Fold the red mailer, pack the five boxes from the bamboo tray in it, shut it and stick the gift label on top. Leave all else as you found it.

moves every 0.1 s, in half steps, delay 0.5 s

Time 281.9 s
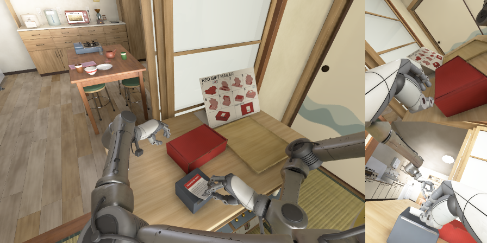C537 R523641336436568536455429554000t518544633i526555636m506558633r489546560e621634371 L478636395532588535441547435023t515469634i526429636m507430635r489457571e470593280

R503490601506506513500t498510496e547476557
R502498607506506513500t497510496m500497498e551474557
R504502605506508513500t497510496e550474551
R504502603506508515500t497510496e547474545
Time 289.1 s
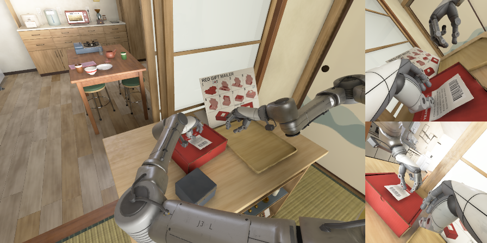C537 R559631410475595518423469557018t516534634i526568635m506567636r489543571e675582414 L516645415532588535441547435023t515469634i526429636m507430635r489457571e479599297

hold
Lt496521502
hold
hold
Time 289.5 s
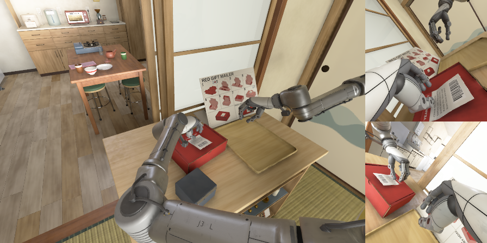C537 R578627424476596515419471551018t516534634i526568635m506567636r489543571e697568409 L517645415532588535441547435023t515469634i526429636m507430635r489457571e479599297

R496500499
hold
hold
Lt496521501
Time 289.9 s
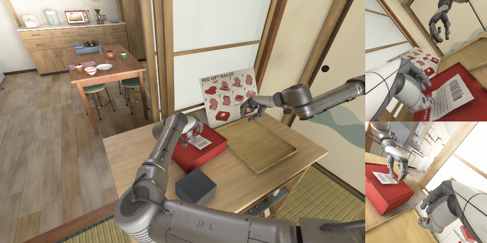C537 R578627424476596515419471551018t516534634i526568635m506567636r489543571e697568409 L516645415532588535441547435023t515469634i526429636m507430635r489457571e478599297

hold
L497514496
R498500498 L497502496498500502500
L495492497495502507500
L492494499479506521500t497519502
L490504500465510536500t498513501
L488508502456512545500t499508501
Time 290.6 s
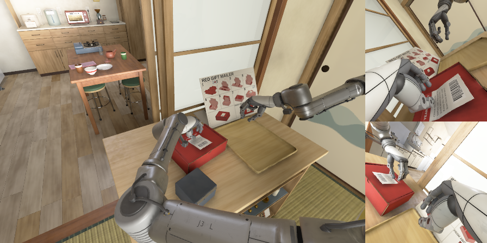C537 R578627424476596515419471551018t516534634i526568635m506567636r489543571e697569409 L516645415532588535441547435023t515469634i526429636m507430635r489457571e478599297

L490510503456510543500t499504500
L492514501472506529500t500501500
L498516498490502514500t501496500e514484528
L504514485t502490499e501496504
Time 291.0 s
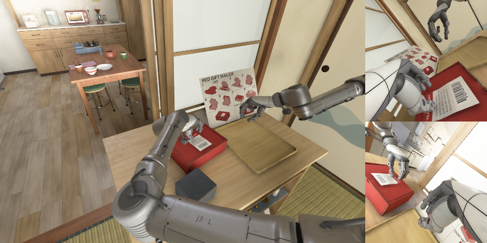C537 R577627424476596515419472551018t516534634i526568635m506567636r489543571e697569409 L515645415524594525435535432034t513480635i526429636m507430635r489457571e477590303

L511512478500500500500t502488499e497508490
L518512473t501489498i500502499m500502499e491510481
L520510473t501486497i500504499m500504499r500499497
L515510479t501484496i499506498m500506498r500500497
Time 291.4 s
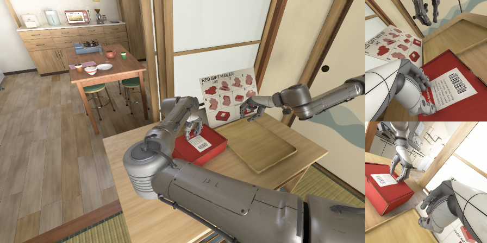C537 R577628424476596515419472551018t516534634i526568635m506567636r489543571e697569409 L513647415502600501427502432038t513484635i526429636m507430635r489457571e481582313

Lt501487497r500500497
Lt500492498r500500497
Lt499498500i500501501m500500501r500500497
L501504494t498509503i502493502m500492503r500500504
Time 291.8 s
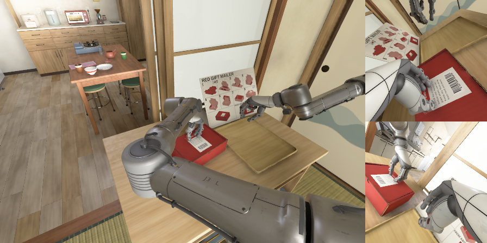C537 R577627424476596515419472551018t516534634i526568635m506567636r489543571e697569409 L514648412499600500427499432028t514475635i525430635m507430635r489457571e480580312

L511506480i502491503m500491503
L523506466i502490503m500490503
L530508459t499506502i502492503m501492503
L530510459t499505501m501494502
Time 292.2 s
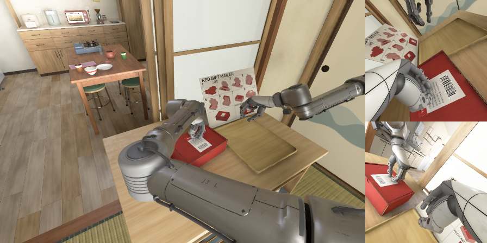C537 R577627424476596515419471551018t516534634i526568635m506567636r489543571e697569409 L516648410500600500427500432007t517460631i524436633m507436633r489456567e479580311

L530510459t500502501i501495501
L529510463t500499500
L508510487i501497500m500499501
L486510514
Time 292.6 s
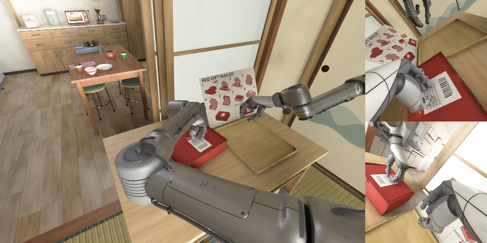C537 R577627424476596515419471551018t516534634i526568635m506567636r489543571e697569409 L518648407499600500427500432020t516467634i525431635m506430635r489457571e477580308

L473510535i500499500m500500501
L468510541i499500500m500500501
L466510542i499501500
L464510540m500499501
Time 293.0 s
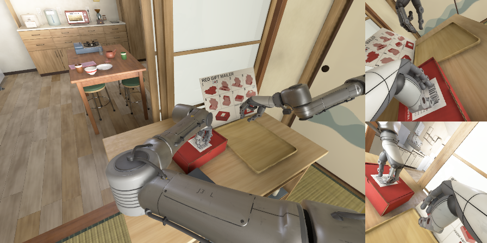C537 R577627424476596515419471551018t516534634i526568635m506567636r489543571e697569409 L523648401500600501427500432028t515471635i526427636m507426636r489457572e475581303

L465512538t500501500i500501500e524502535
L467512535i500501500
L477512524t500502500
Lt499503500i499501500
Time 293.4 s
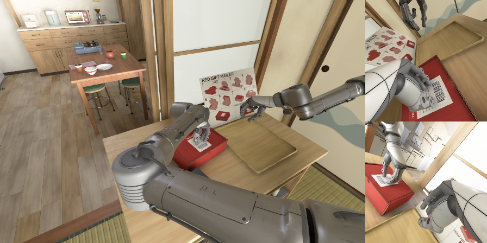C537 R577627424476596515419471551018t516534634i526568635m506567636r489543571e697569409 L519648407500600500426500432024t515468634i526427636m507429635r489457572e478581309

Li499500500m499497502
Lt499503500
L495508497
L495484497m500496502
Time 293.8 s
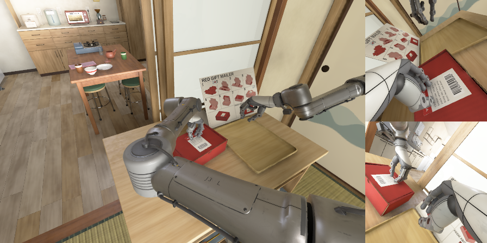C537 R577627424476596515419471551018t516534634i526568635m506567636r489543571e697569409 L513648414500600500426500432022t516467634i526428636m507430635r489457572e481580314

L493456495
L490432485502498500500t500500501m500499500
L481428467504494497500t500499500m500502499
L460448439507490495500e453474428
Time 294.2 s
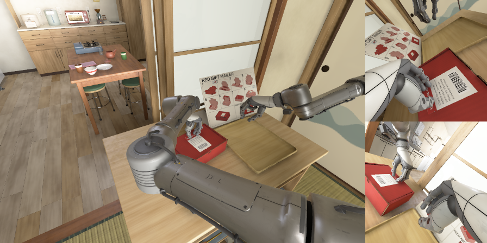C537 R577627424476596515419471551018t516534634i526568635m506567636r489543571e697569409 L512648415500600500426500432023t515469634i526430635m507430635r489457572e482580315

L441470416509484493500
L431482405511482490500
L431486403511482490500
L431486405509482491500
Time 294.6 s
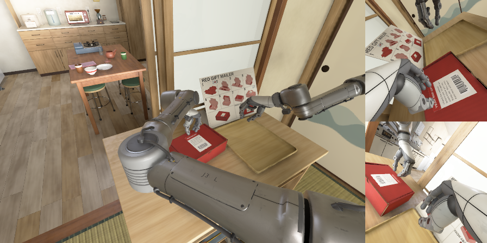C537 R577627424476596515419472551018t516534634i526568635m506567636r489543571e697569409 L510637413500600501428501431026t515471634i525429635m507427636r489457572e477575310

L431484405509482491500e473482389
L433484405509482491500
L433484405509482491500
L433486405509484491500
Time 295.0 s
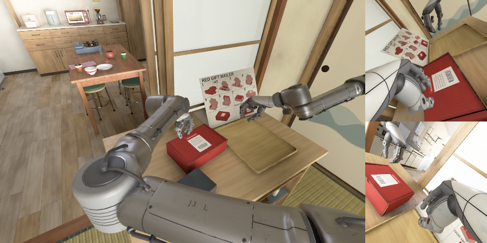C537 R577627424476596515419472551018t516534634i526568635m506567636r489543571e697569409 L497632395505600509437510423024t515470634i525429635m507429636r489457572e466572287

L438486412509484493500
L459492444505490495500
L486496478502496498500
hold
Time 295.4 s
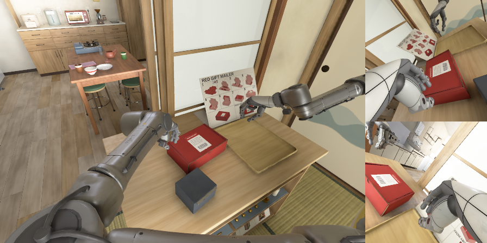C537 R577627424476596515419471551018t516534634i526568635m506567636r489543571e697569409 L485629379508598515447517417024t515470634i525429635m507429636r489457572e462569268

L502500502
hold
hold
hold
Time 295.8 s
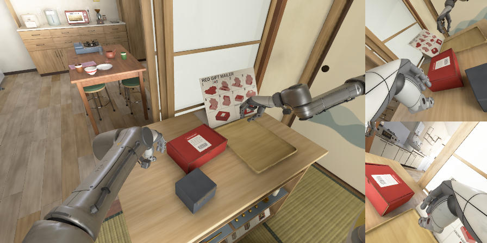C537 R577627424476596515419471551018t516534634i526568635m506567636r489543571e697569409 L475627364511597522455524414024t515470634i525429635m507429636r489457572e462565248

hold
hold
hold
hold
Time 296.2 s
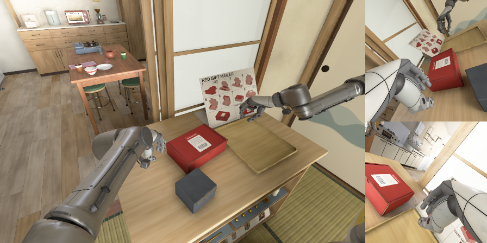C537 R577627424476596515419472551018t516534634i526568635m506567636r489543571e697569409 L475627365511597521455524414024t515470634i525429635m507429636r489457572e462565248

hold
hold
hold
hold
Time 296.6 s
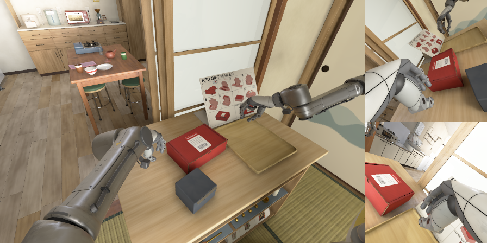C537 R577627424476596515419472551018t516534634i526568635m506567636r489543571e697569409 L475627365511597521455524414024t515470634i525429635m507429636r489457572e462565248

hold
hold
hold
hold
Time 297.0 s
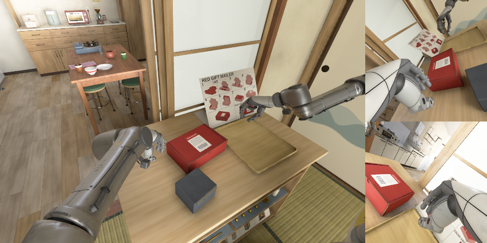C537 R577627424476596515419472551018t516534634i526568635m506567636r489543571e697569409 L475627365511597521455524414024t515470634i525429635m507429636r489457572e462565248

done
